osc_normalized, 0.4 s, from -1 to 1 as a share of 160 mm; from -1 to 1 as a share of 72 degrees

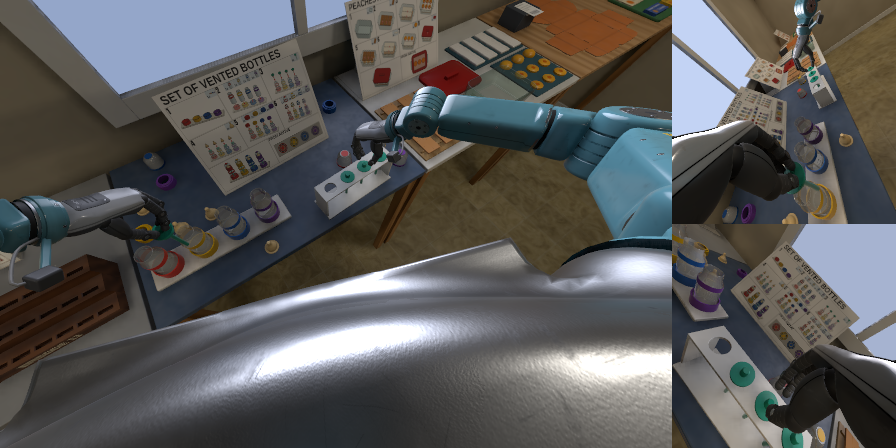R 500 -204 137, 0 0 -100, 83 56 0, 22, tips 16 28 124, 21 65 125, 4 65 126. L 355 278 236, 0 0 -100, -76 65 0, 5, tips 15 -37 124, 21 -56 125, 4 -58 125. Base. Camera 96 -15 644, 41 -10 -91, -25 -97 0

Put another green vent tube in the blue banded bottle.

[0.000, 0.000, 0.000, 0.000, 0.000, 0.000, 0.54, 0.000, 0.000, 0.000, 0.000, 0.000, 0.000, 0.000, 0.000, 0.000, 0.044, 0.512, 0.004, 0.000, 0.000, 0.000, 1.00, 0.000, -0.009, -0.006, 0.000, 0.000, 0.000, 0.000, 0.000, 0.000, 0.000, 0.000, 0.000]
